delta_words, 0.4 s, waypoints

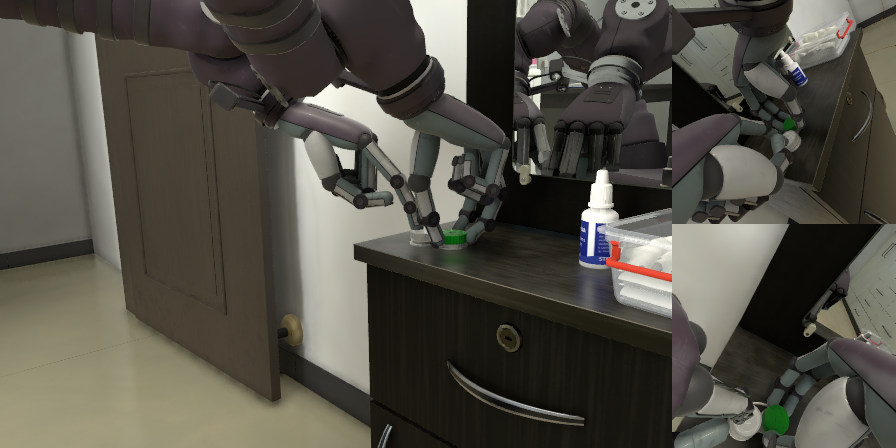R 115 150 628, 2 100 7, 90 -5 44, 20, tips 13 24 139, 25 58 140, 5 59 141, -9 36 57, -23 35 52. L 13 154 678, 16 99 -4, -97 16 15, 0, tips 35 -89 105, 29 -115 141, 5 -32 67, -9 -30 61, -22 -30 56. Camera 789, -1 21 98, 100 4 0

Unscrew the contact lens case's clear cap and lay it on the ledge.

R left 3 down 1 away 1 ccw 2 close 15t505541483i495476488m501478489r500500500l500500500 L left 6 down 21 tipaway 1 ccw 1 tipleft 5t500500501i495514504m500500500r500499500l500500500
